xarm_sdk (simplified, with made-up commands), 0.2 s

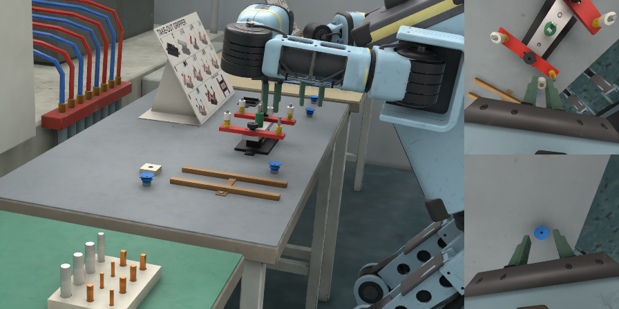R 370 -445 49, 0 1 -100, -94 -35 0, 46. L 407 -15 132, 0 0 -100, -91 -41 0, 17. Base. Camera 68 1643 581, 24 -92 -32, -96 -27 6
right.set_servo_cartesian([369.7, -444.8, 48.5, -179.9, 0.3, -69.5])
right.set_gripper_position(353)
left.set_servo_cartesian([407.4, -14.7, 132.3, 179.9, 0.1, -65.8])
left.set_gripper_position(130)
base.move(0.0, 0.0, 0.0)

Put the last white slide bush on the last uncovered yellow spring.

right.set_servo_cartesian([369.9, -445.1, 48.4, -179.9, 0.3, -69.5])
left.set_servo_cartesian([394.4, -22.2, 131.3, 180.3, 0.3, -65.8])
left.set_gripper_position(74)
base.move(0.2, -0.2, 0.0)
